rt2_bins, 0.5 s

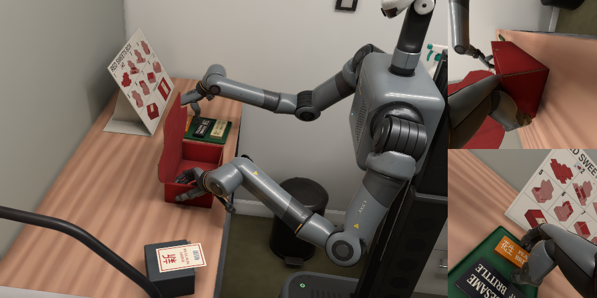R 689 -331 30, 0 -1 -100, 100 0 0, 53, tips 17 12 123, 27 82 125, 6 82 124, -16 81 121. L 612 112 37, 77 5 -63, 0 100 9, 24, tips 17 -26 124, 25 -67 124, 6 -67 125, -14 -67 121. Base. Camera 389 1146 931, 8 -82 -56, -99 -14 6

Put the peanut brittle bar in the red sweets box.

0 126 128 122 128 128 128 115 128 128 128 128 128 128 128 128 128 128 128 128 128 128 128 128 128 128 191 128 128 128 128 128 128 128 128 128 128 128 128 128 128 128
